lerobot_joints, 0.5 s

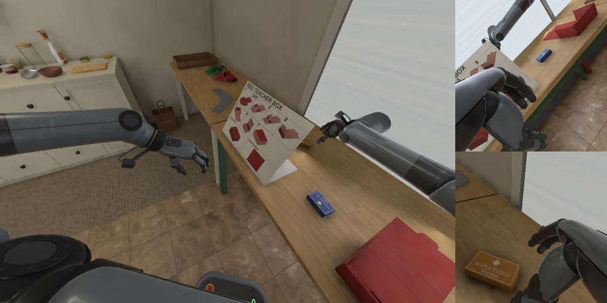R joints 55 61 -59 77 62 -39 67, 763 -312 101, 18 43 -89, 92 -40 0, 81, tips 16 -2 124, 28 96 125, 6 96 125, -13 40 66. L joints 40 109 -43 137 141 -37 -54, 412 189 155, 5 -20 -98, -27 94 -20, 50, tips 17 -14 123, 27 -80 124, 6 -80 124, -13 -40 67. Torso joints 607. Base. Head 11 46. Camera 129 16 563, 68 14 -72, 20 -98 0
{"right_j1.pos": 54.8, "right_j2.pos": 61.0, "right_j3.pos": -58.6, "right_j4.pos": 76.5, "right_j5.pos": 62.0, "right_j6.pos": -39.4, "right_j7.pos": 67.3, "right_grip.pos": 85, "right_thumb_x.pos": 16.2, "right_thumb_y.pos": -2.0, "right_thumb_z.pos": 123.9, "right_index_x.pos": 28.1, "right_index_y.pos": 95.9, "right_index_z.pos": 124.7, "right_middle_x.pos": 5.6, "right_middle_y.pos": 95.9, "right_middle_z.pos": 124.8, "right_ring_x.pos": -13.1, "right_ring_y.pos": 40.3, "right_ring_z.pos": 66.4, "left_j1.pos": 40.4, "left_j2.pos": 109.4, "left_j3.pos": -43.5, "left_j4.pos": 137.3, "left_j5.pos": 140.8, "left_j6.pos": -36.9, "left_j7.pos": -54.5, "left_grip.pos": 52, "left_thumb_x.pos": 16.9, "left_thumb_y.pos": -13.6, "left_thumb_z.pos": 123.4, "left_index_x.pos": 26.6, "left_index_y.pos": -79.9, "left_index_z.pos": 124.3, "left_middle_x.pos": 5.6, "left_middle_y.pos": -80.3, "left_middle_z.pos": 124.4, "left_ring_x.pos": -13.1, "left_ring_y.pos": -40.2, "left_ring_z.pos": 67.0, "t1.pos": 607.0, "forward.pos": 0.0, "left.pos": 0.0, "turn_left.pos": 0.0, "pan.pos": 11.5, "tilt.pos": 45.8}

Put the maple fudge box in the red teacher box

{"right_j1.pos": 56.1, "right_j2.pos": 53.7, "right_j3.pos": -60.1, "right_j4.pos": 70.0, "right_j5.pos": 57.5, "right_j6.pos": -38.3, "right_j7.pos": 69.6, "right_grip.pos": 85, "right_thumb_x.pos": 16.3, "right_thumb_y.pos": -2.1, "right_thumb_z.pos": 123.9, "right_index_x.pos": 27.7, "right_index_y.pos": 95.7, "right_index_z.pos": 124.6, "right_middle_x.pos": 5.6, "right_middle_y.pos": 95.9, "right_middle_z.pos": 124.8, "right_ring_x.pos": -13.2, "right_ring_y.pos": 40.3, "right_ring_z.pos": 66.5, "left_j1.pos": 40.4, "left_j2.pos": 109.2, "left_j3.pos": -43.6, "left_j4.pos": 137.1, "left_j5.pos": 140.8, "left_j6.pos": -37.0, "left_j7.pos": -54.5, "left_grip.pos": 52, "left_thumb_x.pos": 16.9, "left_thumb_y.pos": -13.1, "left_thumb_z.pos": 123.7, "left_index_x.pos": 26.7, "left_index_y.pos": -79.3, "left_index_z.pos": 124.3, "left_middle_x.pos": 5.6, "left_middle_y.pos": -80.3, "left_middle_z.pos": 124.5, "left_ring_x.pos": -13.1, "left_ring_y.pos": -40.9, "left_ring_z.pos": 66.5, "t1.pos": 607.1, "forward.pos": 0.2, "left.pos": 0.0, "turn_left.pos": 0.0, "pan.pos": 11.5, "tilt.pos": 45.8}
